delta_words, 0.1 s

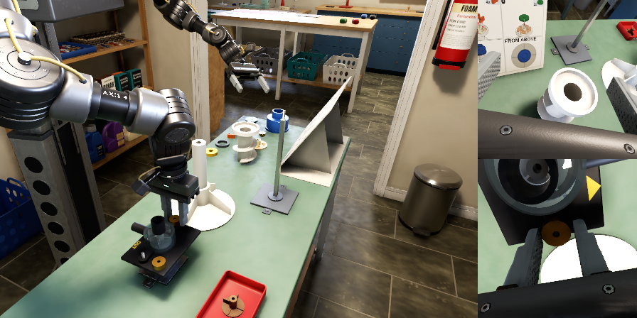R -138 512 592, 0 100 0, -91 0 42, 33. L 62 371 1140, 42 41 -81, -84 -17 -52, 110. Base. Camera 1356, 1 51 86, 100 -2 0

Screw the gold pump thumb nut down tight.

R left 2 ccw 29 L right 0 B500500500
